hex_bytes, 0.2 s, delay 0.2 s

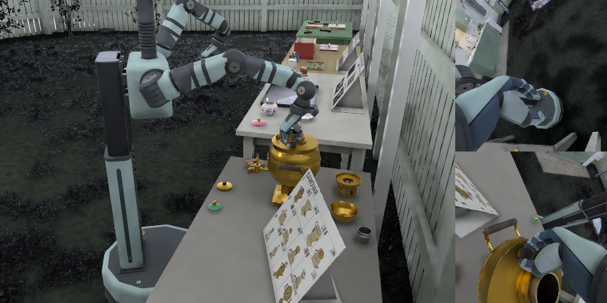R 244 637 1378, 33 95 2, -94 33 -6, 18, tips 12 24 104, 20 55 105, 4 54 105, -8 36 47. L -95 535 2101, 13 99 2, 97 -13 21, 35, tips 13 -15 104, 20 -63 105, 6 -63 106, -8 -33 55. Base. Camera 1611, 0 44 90, 100 0 0

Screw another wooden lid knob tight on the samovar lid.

7FD7FF8057F787E961F4C7FD7F38078008008008008008008008008008008008008008008008F8800800800800800800800800800800800800800800800
